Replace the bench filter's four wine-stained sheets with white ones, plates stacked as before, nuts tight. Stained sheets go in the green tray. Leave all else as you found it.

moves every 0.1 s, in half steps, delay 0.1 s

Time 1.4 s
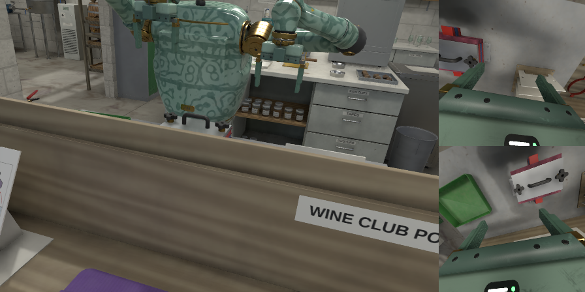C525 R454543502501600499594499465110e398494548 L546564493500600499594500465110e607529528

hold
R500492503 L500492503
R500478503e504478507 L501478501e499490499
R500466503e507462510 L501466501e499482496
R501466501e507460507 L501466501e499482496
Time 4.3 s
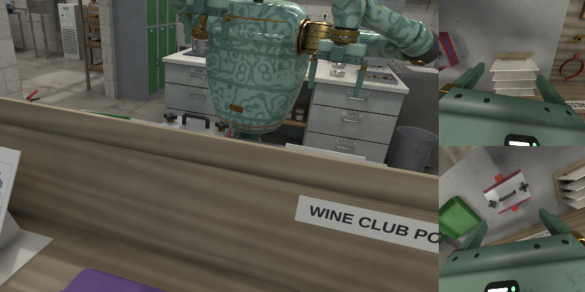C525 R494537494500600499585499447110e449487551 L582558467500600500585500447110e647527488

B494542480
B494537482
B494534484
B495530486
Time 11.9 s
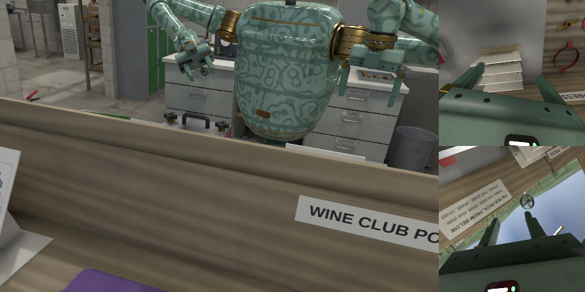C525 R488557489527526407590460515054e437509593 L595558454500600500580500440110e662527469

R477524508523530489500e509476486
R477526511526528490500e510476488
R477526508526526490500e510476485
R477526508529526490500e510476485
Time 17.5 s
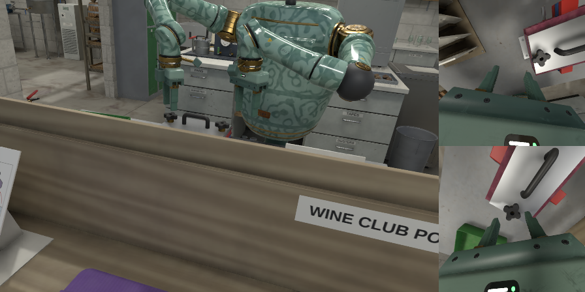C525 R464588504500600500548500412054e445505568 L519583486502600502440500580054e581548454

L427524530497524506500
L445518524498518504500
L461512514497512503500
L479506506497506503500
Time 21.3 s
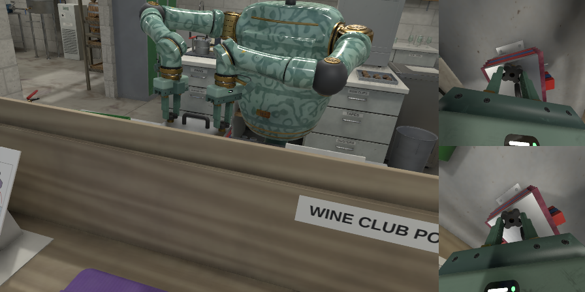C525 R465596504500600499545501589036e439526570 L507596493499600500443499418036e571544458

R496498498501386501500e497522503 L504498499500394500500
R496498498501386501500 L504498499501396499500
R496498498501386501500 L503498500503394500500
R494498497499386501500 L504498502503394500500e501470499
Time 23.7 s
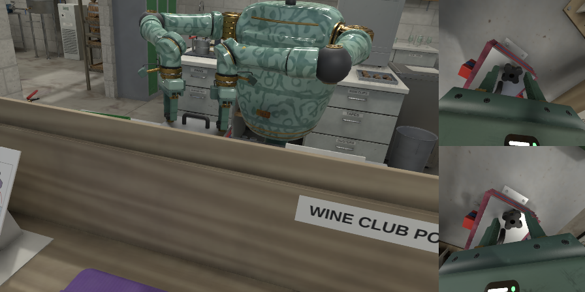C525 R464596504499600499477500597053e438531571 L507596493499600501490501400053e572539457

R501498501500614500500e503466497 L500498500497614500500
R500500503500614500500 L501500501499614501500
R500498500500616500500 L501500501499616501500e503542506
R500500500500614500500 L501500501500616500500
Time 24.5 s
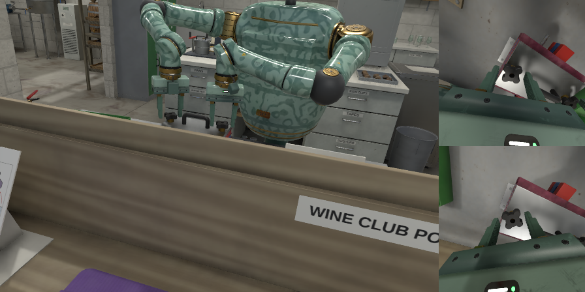C525 R464596504499600499599501514053e440519569 L507596493499600500402499519053e572554460

R500500500500614500500 L501500501500616500500e500536514
R500500500500614500500 L501500501499614501500
R501498501500616500500 L501500501499614501500
R501498501499610499500e515466489 L501498501499610501500
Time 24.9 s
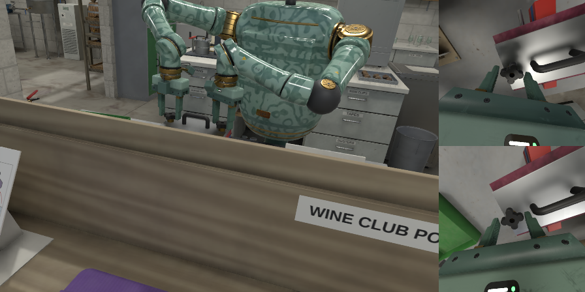C525 R464596504499600500577501436053e442513567 L507596493499600501448499586053e571561463

R501498501499578499500 L501500501500578500500e498510507
R500498500500542500460 L500500500500542500460
R501500501500520500460 L500498500499520501460
R500500500500512500461e496508504 L501500501500512500460
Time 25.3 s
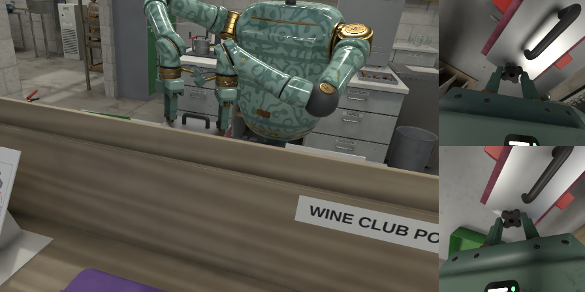C525 R464596504499600500546500411036e444509566 L507596493499600501486499599036e571562464

hold
R501500501
hold
hold
R501500501500452500500 L501500501500454500500
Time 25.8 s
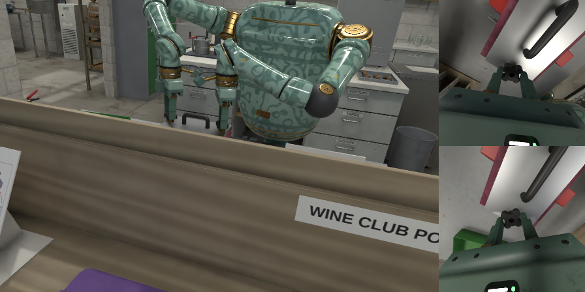C525 R464596504499600500544500410036e444510566 L507596493499600501488499599036e571563464

R501500501500406500500 L501498501500406500500e502472487
R501498501500386500500 L500498500500384500500
R501498501500386500500 L500498500500384500500
R501498501500384500500 L500498500501384499500
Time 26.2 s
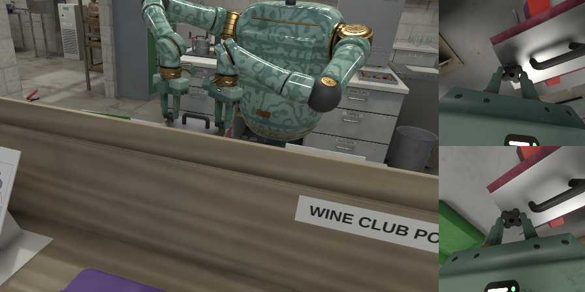C525 R464596504499600499593500463036e441516568 L507596493499600500424499565036e572556461

R501498501500384500500 L501498499501386499500e502468487
R500498503500382500500 L501498499500384500500
R499498501501382501500 L501498499500382500500
R499498501501384501500 L501498499501382501500
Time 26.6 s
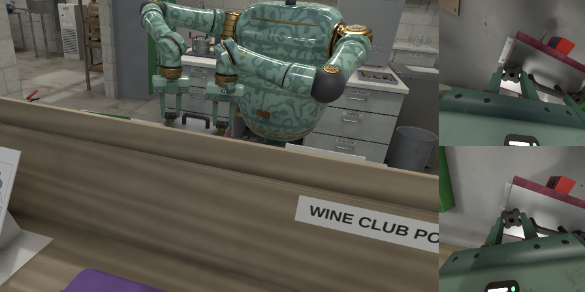C525 R464596504500600499590501544036e439523570 L507596493499600500401499488036e571548459

R497498503501386501500 L501498499501386501500e503468492
R496498501501384501500 L503498500500384500500
R496498501501382501500 L503498500500384500500
R494498500501384501500 L503498500501384499500
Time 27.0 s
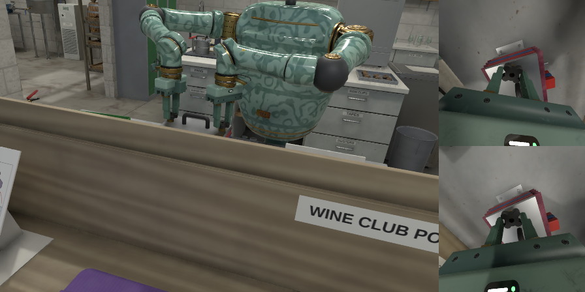C525 R465596504500600499538501593036e439527570 L507596493499600500434499425036e571543458

R496498498501384501500 L503498500503384500500e500468497
R494498497500384503500 L503498500503384500500
R494498497500384503500e498518504 L503498500503384500500
R494498497500384503500 L503498500503384500500
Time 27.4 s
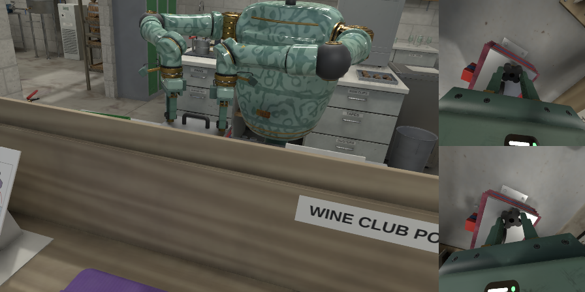C525 R465596505500600500447500585036e438533571 L507596493498600500522500402036e571533457

R496498496500384503500 L503498500503384500500
R496498496499384501500 L504498502503384500500
R497498494499386501500 L504498502503386500500e500466503
R497498494499386501500 L501496501504386502500
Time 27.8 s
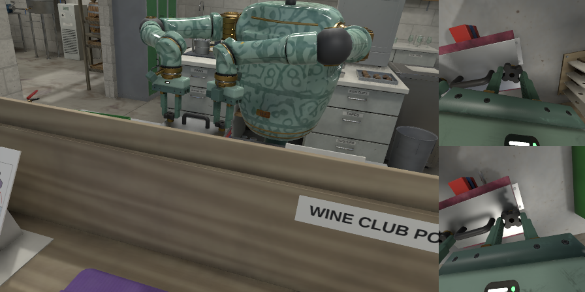C525 R464596505500600500402500518036e438538572 L507596493499600499587500450036e569525458

R499498493499390501500 L501496501504390502500
R499498493499422501500 L501496501504422502500
R500498492499456501517 L501496501501458501517
R500498492499478501500 L501496501501478501500
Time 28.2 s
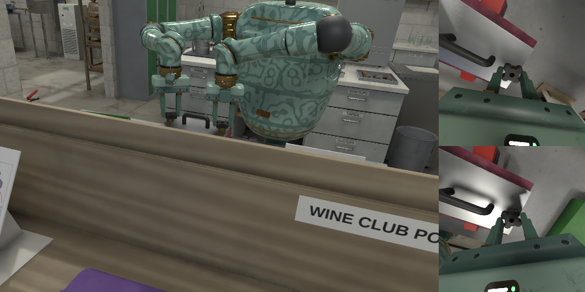C525 R464596505500600500407500464037e439542572 L507596493499600500600501504038e569520459

R502498496497496500500 L500498500501496501500
R501498501497540500500 L501500501501540501500
R500498503500586500500 L500500503500588500500e507536490
R500498500500612500500 L501500501499612501500
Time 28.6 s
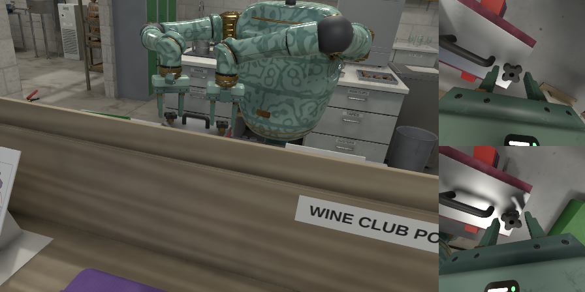C525 R464596504499600499401499486053e439540572 L507595493499600501598501480053e570522459

R500500500500616500500 L501500499499616501500
R501500501500616500500 L501500499499614501500
R501498501499614499500 L501500501499614499500
R501498501499616499500 L500500503499616499500e501540499
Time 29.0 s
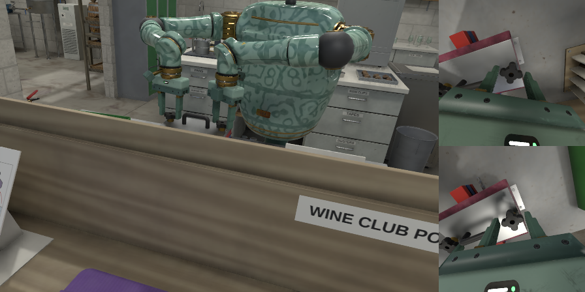C525 R464596504500600499424500565053e438535571 L507596493499600501551501414053e571530457

R500500503500614500500 L500500503497616500500
R501500501500614500500 L500500500499614501500
R500498500500616500500 L503500500499616501500
R500498500500616500500e503468494 L503500500500616500500e504540502
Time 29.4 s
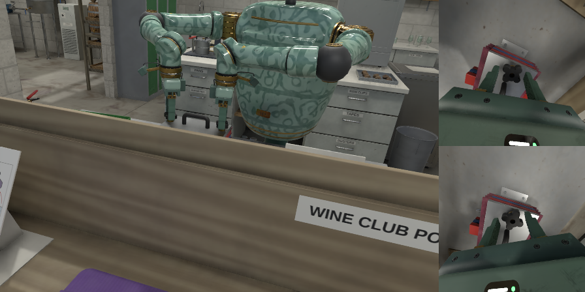C525 R464596504500600499496501600053e438530571 L507596493498600501471500404053e572538457

R501500501500616500500 L501500501497616500500
R501500501500614500500 L499500501497614500500
R501498501500614500500 L500500500497614500500
R500498500500616500500 L501500501500614500500e501538507
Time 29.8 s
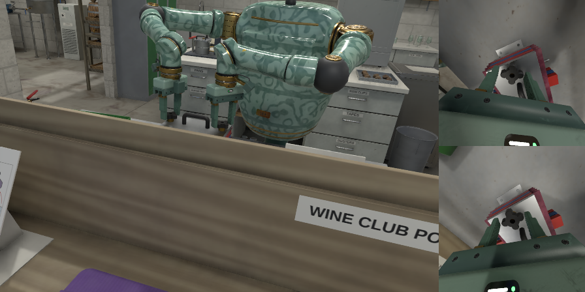C525 R464596504499600499572501569053e439524570 L507596493499600500409499458053e572545458

R500498500500616500500 L501498501500616500500
R501500501499614499500 L501500501499616501500
R501498501499614499500 L499500501499616501500e498538513
R500498503500616500500 L500500503499614501500
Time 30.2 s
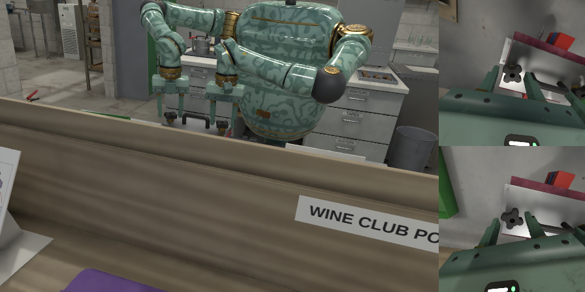C525 R464596504500600499600500493053e440519569 L507596493499600501408498539053e572553460

R500498500500616500500 L501498501499614499500
R500500500500616500500e513464491 L503498500497616500500e498536516
R501500501500610500500 L501500501499610501500
R501498501500578500500 L500500503500578500500
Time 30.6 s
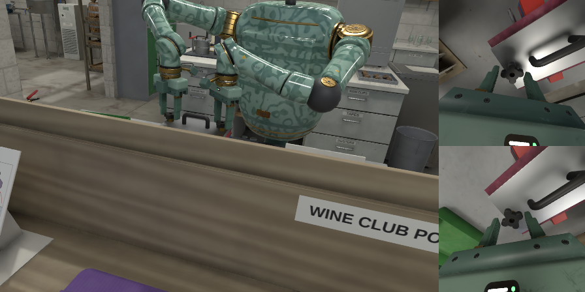C525 R464596504499600500563500422053e443512567 L507596493499600500466499594053e571560463

R501498501500542500460 L500500500500542500460
R500498500500520500460 L500500500500520500460
R500500500500504500460 L500500500500504500460
R501500501500458500490 L501498501500458500490
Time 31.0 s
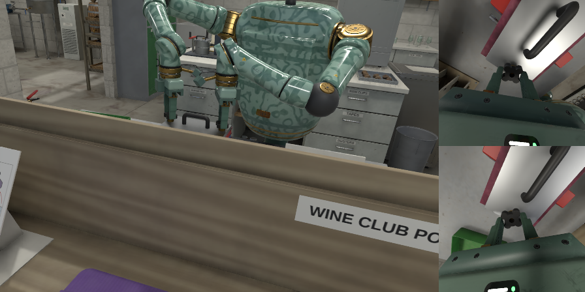C525 R464596504499600500546500411036e443510566 L507596493499600501486499599036e571562464

R501498501500412500490 L501498501500412500490e502476487
R501498501500388500490 L501498501500388500490
R501498501500384500500 L501498501500384500500
R501498501500384500500 L500498500500384500500e502464487
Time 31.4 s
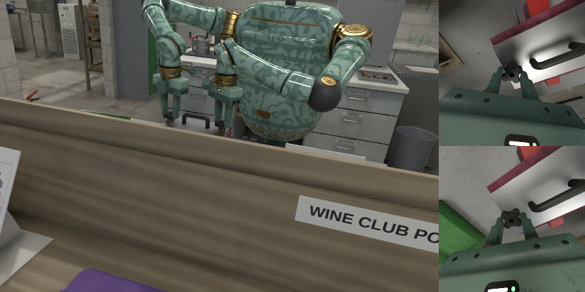C525 R464596504499600499593500463036e441516568 L507596493499600500425499566036e571555461

R500498503500386500500 L501498499501384501500
R499498501500386500500 L501498499501384501500
R499498501500384500500 L501498499501384501500
R499498501501384501500 L501498499501384501500e502468490
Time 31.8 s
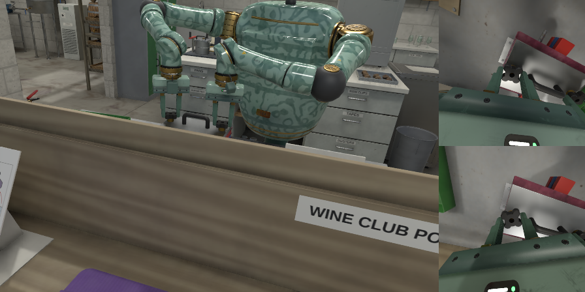C525 R464596504500600499590501544036e439523570 L507596493499600500401499488036e571547459

R497498503501386501500 L501498499501384501500
R496498501501384501500 L503498500501384501500
R496498501501384501500e499518501 L503498500503384500500
R494498500501386501500 L503498500503384500500
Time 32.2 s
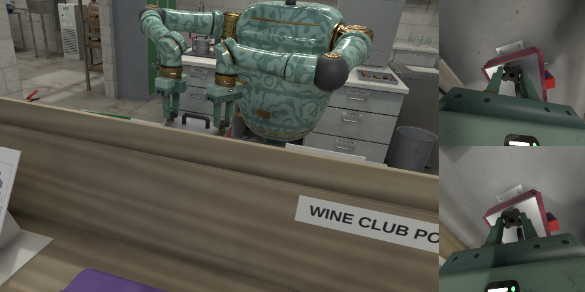C525 R465596504500600499527501596036e439528571 L507596493498600500443499418036e571540457

R496498498501386501500 L503498500501386499500e500468497
R494498497501386501500 L503498500501386499500
R494498497500386503500 L503498500503386500500
R496498496499384501500 L503498500503384500500
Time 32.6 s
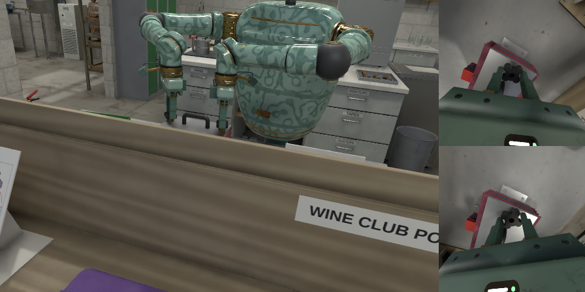C525 R465596505500600500447500585036e438533571 L507596493498600500522500402036e571533457

R496498496499384501500 L503496500503384500500
R497498494499386501500 L503496500503384500500e497468503
R497498494499386501500 L503496500503384500500
R497498494499384501500 L501496501504384502500
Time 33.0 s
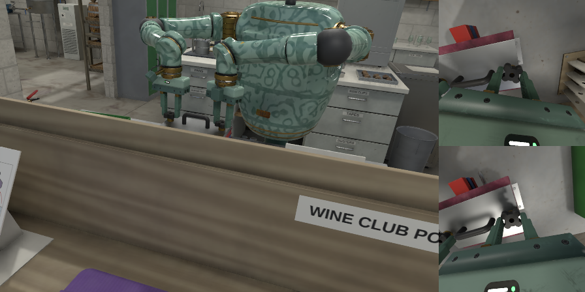C525 R464596505500600500402500518036e438538572 L507596493499600499587500451036e569525458

R499498493499390501500 L501496501504392502500
R499498493499422501500 L501496501503424503500
R499498493497458500517 L501496501501458501517
R502498493497480500500 L501496501501478501500
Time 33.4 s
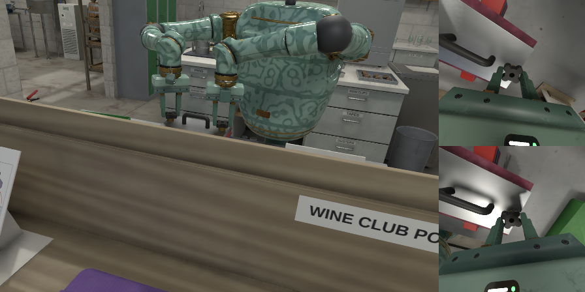C525 R464595505500600500408500461050e439542572 L507596493500600500600500506047e569520460

R502500496499488501500 L500498500501488501500
hold
hold
L501498501
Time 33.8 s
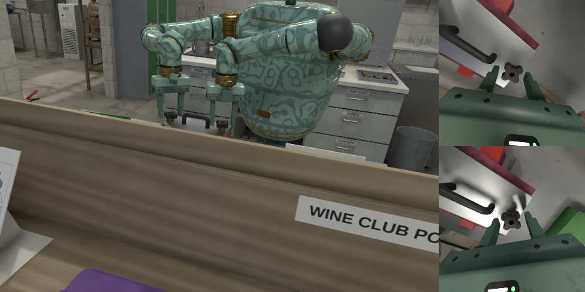C525 R464595504499600499410499456053e439543572 L507595493499600501599501512053e569519460

hold
R501498501
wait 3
R500500500500546500500 L500500500499546501500
R500500500500592500500 L501500501499592501500
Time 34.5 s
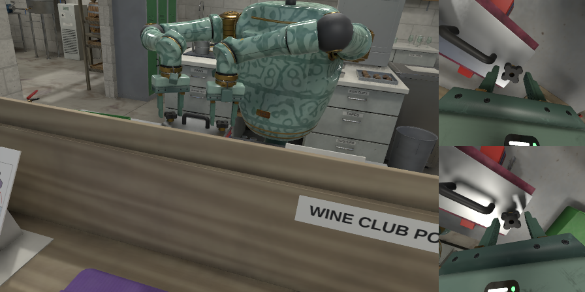C525 R464595504499600499409499459053e439542572 L507595493499600500600501509053e569520459

R501498501499614499500 L503500500500612500500
R501498501499616499500 L501500501499614499500
R500498503500616500500 L500500500497616500500e503544494
R500498500500616500500 L500500500499616501500
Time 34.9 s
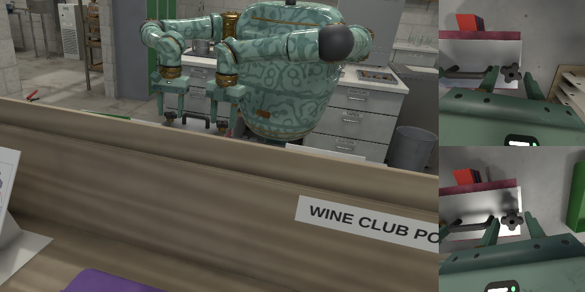C525 R464595504499600499408500538053e438537572 L507595493499600500575501434053e570528458

R501500501500614500500 L501500499500616500500
R501500501500616500500e502468496 L501500501500616500500
R501500501500616500500 L500500503497616500500
R500498500499616499500 L501500501497614500500
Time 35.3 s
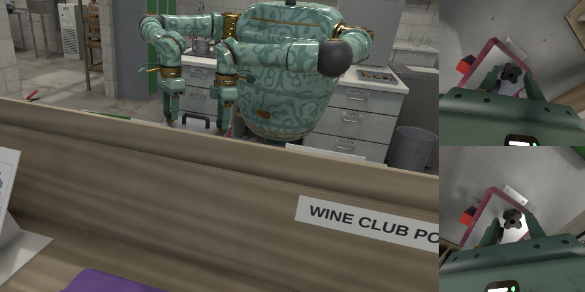C525 R464595504499600500466500594053e438531571 L507595493499600501501501400053e571536457

R500498500499616499500 L501500501499616501500e504542502
R500498500500616500500 L500498500500616500500
R501500501500614500500 L501500501500614500500
R501498501500614500500 L501500501497616500500
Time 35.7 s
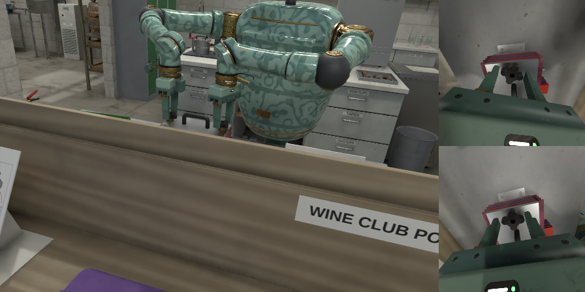C525 R464595504499600499547501588053e439526570 L507595493499600501427500432053e572543458

R501498501500614500500 L501500501499616501500e500538508
R501498501500616500500 L500498500499616501500
R501500501500616500500 L501500501499614501500
R501500501500616500500 L500500503497616500500e497536511
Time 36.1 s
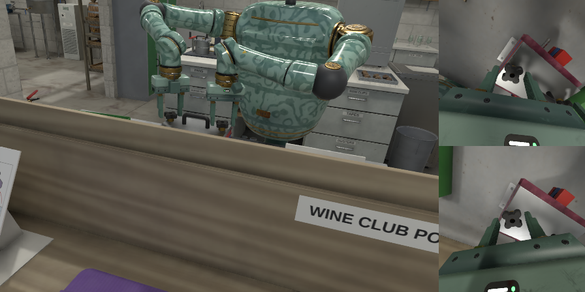C525 R464595504499600499597501524053e440520569 L507595493498600501400498509053e572551459

R500498500500616500500 L500500503499616499500
R500498500500614500500e509468492 L500500500500614500500
R501498501499614501500 L500498500499614501500
R501500501499608501500 L501500501499608501500e498538518
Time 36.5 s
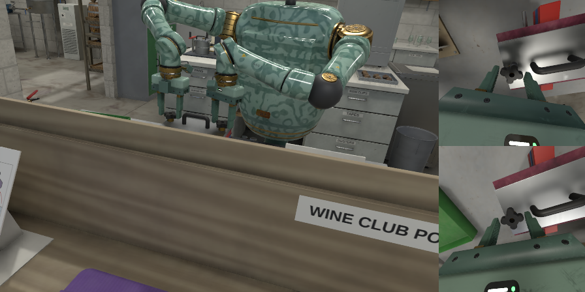C525 R464595504499600500583500444053e442514567 L507595493499600501440499580053e571558462

R500500503499578499500 L501500501500578500500
R499498501499544499460 L501500501500544500460
R500498500500520500460 L500498500500520500460
R501498501500502500461 L500498500500502500460
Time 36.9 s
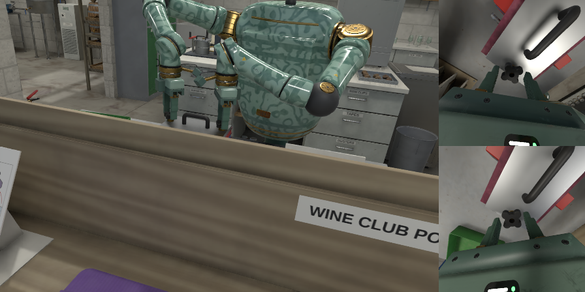C525 R464595504500600499547499412036e443511567 L507595493499600501485499599038e571562464

R501498501500458500500 L501498501500458500490
R501498501501414501500 L501498501500412500490e502474487
R501498501500390500500 L501498501500390500490
R501498501500384500500 L501498501500384500500
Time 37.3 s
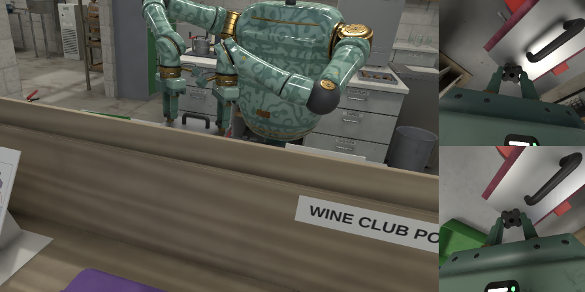C525 R464595504499600499576500435036e441515568 L507595493499600501449499586036e571557462

R501498501501382501500 L501498501500384500500e502464484
R500498503501384501500e494524503 L501498501500384500500
R500498503501384501500 L503498500501384501500
R499498501501384501500 L503498500501384501500
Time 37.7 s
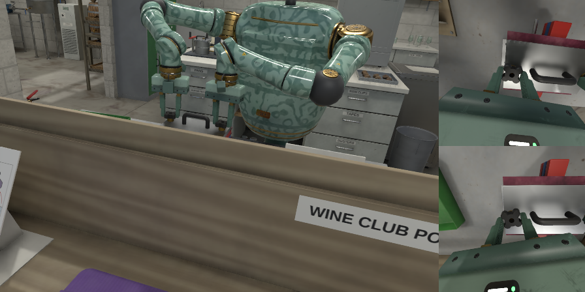C525 R464595504500600499600500503036e440520569 L507595493499600500405499530036e571552460

R499498501501386501500 L503498500503384500500
R497498503500384503500 L503498500503384500500e502468493
R496498501500384503500 L503498500500386500500
R496498501501386501500 L503498500501386499500
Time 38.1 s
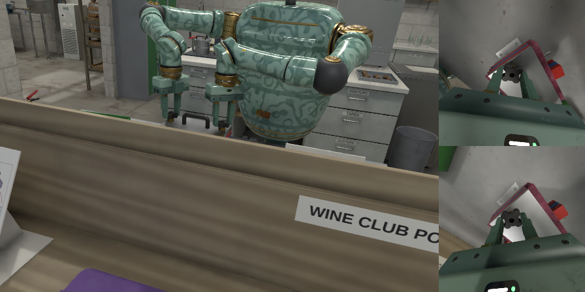C525 R465595504500600499556501583036e439527570 L507595493498600500420499440036e571542458

R494498500500384503500 L503498500501384499500
R496498498499384501500 L503498500503384500500e500466497
R496498498499384501500 L503498500503384500500
R494498497500386503500 L503498500503384500500
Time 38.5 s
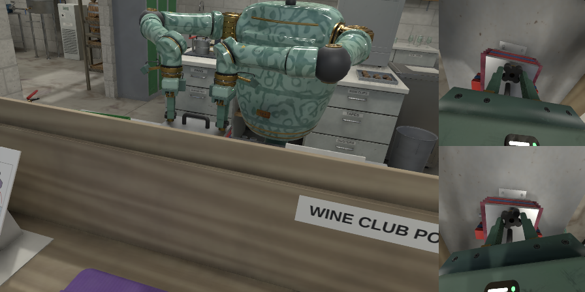C525 R465595505500600500476500597036e438532571 L507595493498600500491500400036e571534457

R496498496500384503500 L503498500503384500500
R496498496499386501500e501518501 L503498500503386500500e499468501
R496498496499386501500 L503498500503386500500
R497498494499384501500 L501498501503384500500
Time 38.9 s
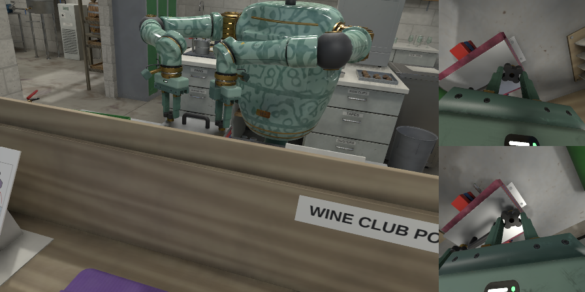C525 R464595505500600500412500547036e438537572 L507595493499600499568500426036e570527458

R497496494499384501500 L501496501504384502500
R499496493499390501500 L501496501504390502500
R499496493499422501500 L501496501503422503500
R500496492499458501517 L501496501501458501517
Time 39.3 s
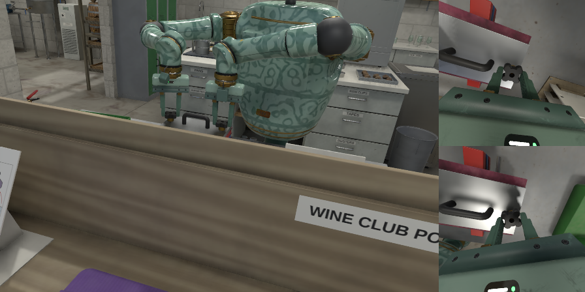C525 R464595505500600500404500470036e439542572 L507595493499600500600501496036e569519460

R500498492499480501500 L501496501501478501500
R502500496499496501500 L501498499501496501500
R501500501497540500500 L500500500500542503500e504522493
R500498503499586499500 L500500503499588501500
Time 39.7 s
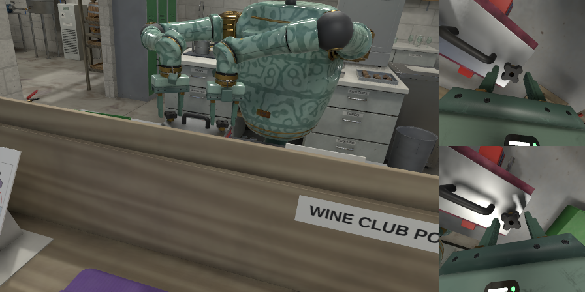C525 R464595504499600499408499462053e439542572 L507595493499600501600501506053e569520459

R501498501500610500500 L501500501499610501500
R501498501500616500500 L501500499499614499500
R501500501500616500500 L501500499499614499500
R499500501499614499500 L500500503499614501500e506544495
